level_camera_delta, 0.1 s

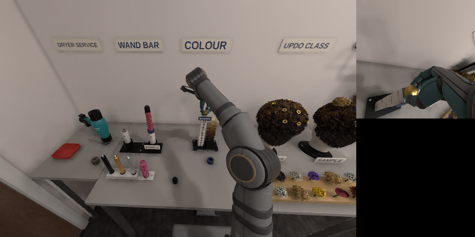R 137 320 514, -1 100 0, 77 1 64, 20, tips 12 22 104, 18 55 105, 3 54 104. Base. Camera 575, 0 58 82, 100 0 0

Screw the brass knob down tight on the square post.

R499500499500525499499t499500500i500501500m500501500 B500500500
